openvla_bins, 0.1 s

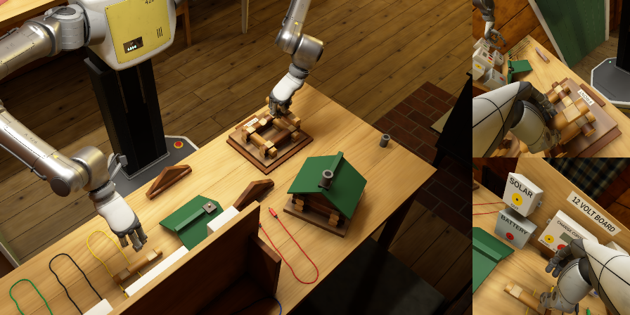R -270 205 1178, 0 64 77, 64 59 -49, 37, tips 14 24 134, 26 77 136, 7 77 135, -11 43 71. L 156 -164 1526, 14 54 83, 77 -59 25, 21, tips 16 -32 133, 26 -69 135, 6 -69 135, -11 -47 60. Base. Camera 1194, 0 -64 -77

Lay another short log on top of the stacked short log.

128 128 128 128 128 128 91 128 128 128 128 128 128 128 128 128 128 128 128 128 132 133 128 128 128 15 128 128 128 128 128 128 128 128 128 128 128 128 128 128 128
